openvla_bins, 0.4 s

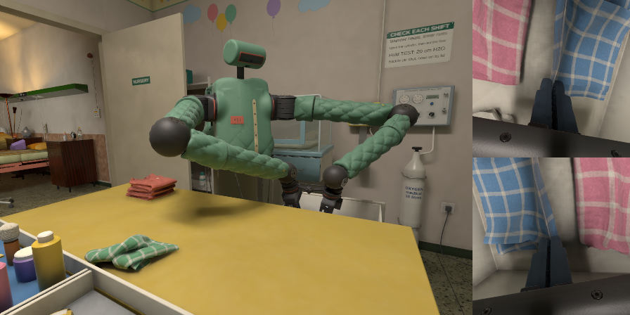R 274 247 1044, 33 89 31, -42 43 -80, 2. L 370 253 989, 1 87 49, 52 -43 74, 2. Base. Camera 1143, -2 -99 -16

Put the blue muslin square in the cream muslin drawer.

124 130 122 121 129 134 0 124 130 122 121 125 133 0 128 128 128
